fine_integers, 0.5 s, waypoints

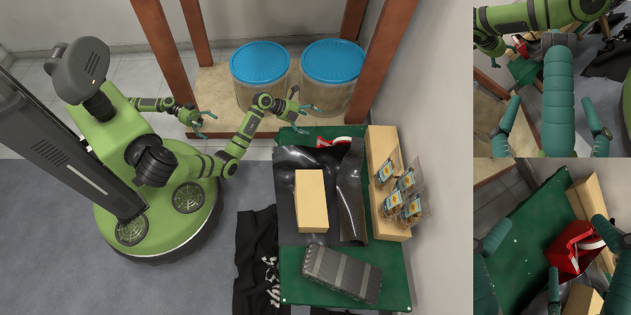R 662 -295 96, 61 -59 -53, 38 -36 85, 102. L 340 -11 84, 21 -98 -3, -97 -21 -7, 102. Camera 61 -689 984, 25 46 -85, 75 -65 -12
66235,-29479,9582,19888,8462,4668,10196,34026,-1107,8401,13626,-11844,13999,10198

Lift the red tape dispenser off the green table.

66238,-29468,8492,19891,8460,4672,10200,34023,-1106,7365,13632,-11849,13984,10200
